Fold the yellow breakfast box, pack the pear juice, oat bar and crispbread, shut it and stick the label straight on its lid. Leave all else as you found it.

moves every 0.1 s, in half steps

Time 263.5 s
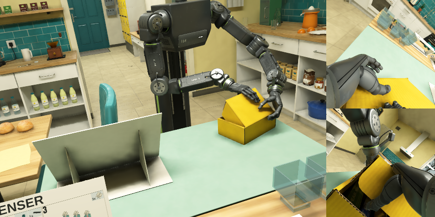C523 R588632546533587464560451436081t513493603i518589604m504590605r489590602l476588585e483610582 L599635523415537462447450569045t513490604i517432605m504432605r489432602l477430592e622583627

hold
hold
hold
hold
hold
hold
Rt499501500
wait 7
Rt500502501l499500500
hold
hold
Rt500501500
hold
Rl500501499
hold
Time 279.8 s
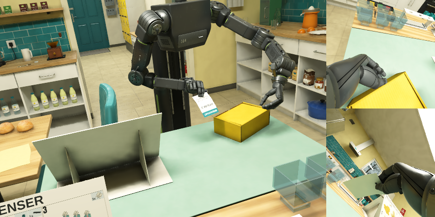C523 R533613536501540408519410461000t512536604i520546605m505545605r491536547l482535543e455601609 L595626521420561502463449578001t513470604i517456606m504457606r489457603l477455592e624572613

R647504526498472498500e583542451 L477480506486538466500t500495500
R647506526498472498500 L475484507486540466500t500495500
R649512524496472499500 L475488507486540466500t500495500
R644520523496474499500 L473492507487540464500t501489496i499507497m500503498
R615538520498478498500 L471494509487538464500t503477489i499514494m500507496e504478489
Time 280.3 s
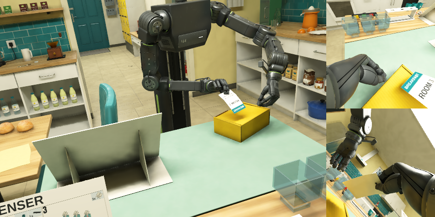C523 R562616541517537409525409467000t512536604i520546605m505545605r491536547l482535543e472608601 L592624523440578514475464590000t512464604i517458606m504458605r489458602l477456592e625568611

R580556514 L472496511487538464500t502483493i499510496m500505498e504478489
R541574511 L470496512486538466500t502491496i501507497m500502499
R514584510502494500500 L468498514486540466500t501499499i502504499m500501500
R493580516 L466500514486540466500i501503499m500501500
R484570521 L464502515488540466500t501499499
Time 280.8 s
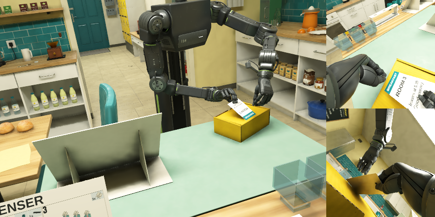C523 R569630543522537410526408469000t512536604i520546605m505545605r491536547l482535543e482609596 L587624525464592519493478597000t512465604i518458605m503459605r489458602l477456592e626565610

R483548519 L462506517488538466500
R488526512 L462508517488538466500
R493508505500500500500t501506498i499496498m500496498 L463510519486538466500
R496502503 L465512519488536468500
L474508515491526475500
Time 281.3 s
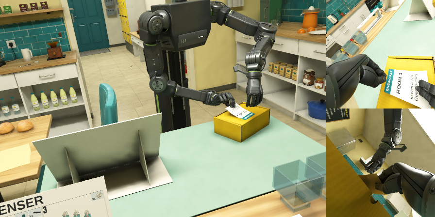C523 R567635545522537410526409469000t512536604i520546605m505545605r491536547l482535543e482609596 L581626528489598516512485598000t512466604i518459605m503460605r489458602l477456592e625564608

L483506509496516487500
hold
hold
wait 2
R496498499
R495498497500498500500 L495500505t500497499
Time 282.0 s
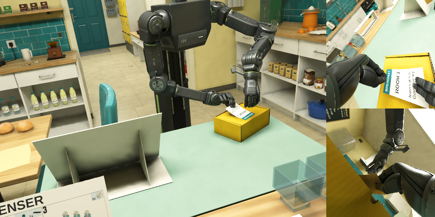C523 R567635545522537410526409469000t512536604i520546605m505545605r491536547l482535543e482609596 L580627529495599515518486597000t512466604i518459605m503460605r489458602l477456592e625564607

R493500495500496500500 L481516518i501500500
R493500495 L467534532
L466548535e494524509
R496498499 L473552529e491526508
L483552517i499500500
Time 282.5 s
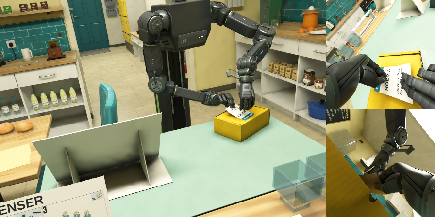C523 R566635544524537410526409469000t512536604i520546605m505545605r491536547l482535543e480610595 L576632533495599515518486597000t512466604i519459605m503460605r489458602l477456592e624568609

L492550510
L495536505
L496522503t501497499m500500499
Rt500510497i500499500m500495497 L499514504500500498500t503480491i499509496m501504497
Rt500512496m500494497 Lt506465479i498517490m501508495
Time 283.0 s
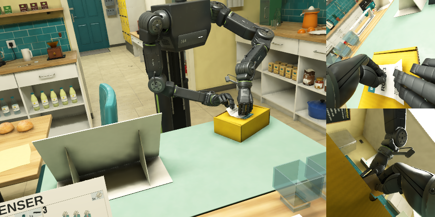C523 R566635544524537410527409469000t513533605i519544604m505546605r491536547l482535543e480610595 L574639534495599515518487597000t512466604i518461605m503460604r489458602l477456592e622571609

Rt500514495i500499500m500494496 Lt508459470i497521486m501511493
Ri500498499m499493496 Lt508463472i497520487
Lt508466474i497519488m501511494
L501506506
L501500506
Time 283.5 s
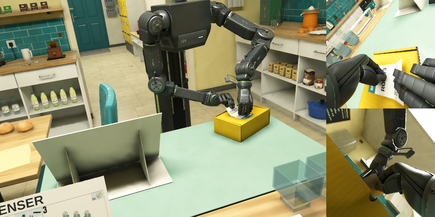C523 R566635544524537410527409469000t512534605i520544604m504546605r491536547l482535543e480610595 L574639534496599514518487597000t511458601i518463603m503460604r489459602l477456592e622571609

L501496506
L499492504
L498492502i498520488
Lt506474481i498516491m501509495
Lt504480486i499512494m500507496
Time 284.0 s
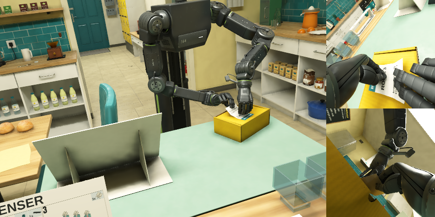C523 R566635544524537410527409469000t512536604i520544604m504545605r491536547l482535543e480610595 L574638535496599515518486597000t511457601i518462604m503459605r489458602l477456592e623570609

Rt502509497i499498500 Lt502488492i500508497m500505498
Rt501507498i499498500m500494497 Lt501496496i502503499m501502499
Lt500506501i502497501m501499501
Rt501507497 L498498502m501499501
Rt501508497 L500498500t498506502
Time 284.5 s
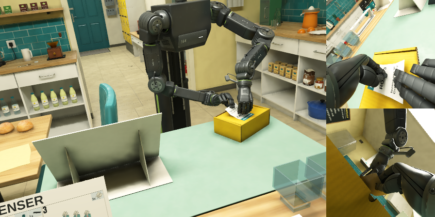C523 R566635544524537410526409469000t512535605i520545605m504545604r491536547l482535543e480610595 L574637534496599515518486597000t512457599i520461604m503459605r489458602l477456592e623570609

L507496493t498506502
L513494483i501498501
L518496476
Rm501497498 L520502476
L515510483t497506502
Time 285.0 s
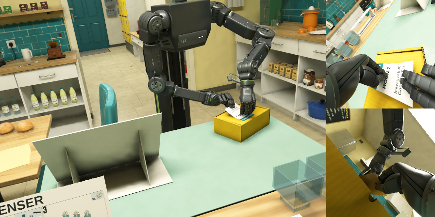C523 R566635544523537410526409469000t512535604i520545605m505544604r491536547l482535543e480610595 L577637531496599515518486597000t512458599i520460605m503460605r489458602l477456592e622569608

L509516494t497506501
Li501498501
Lm500499500
hold
Lt496505501
